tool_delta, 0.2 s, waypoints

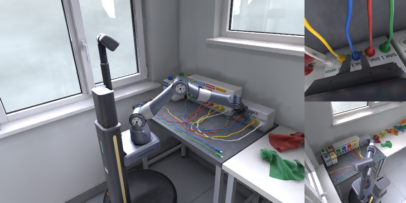R 579 747 1259, 53 75 39, -58 -1 81, 28. Base. Camera 812, -3 42 91, 100 6 0

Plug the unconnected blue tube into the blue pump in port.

R501507472499499498500 B500500500
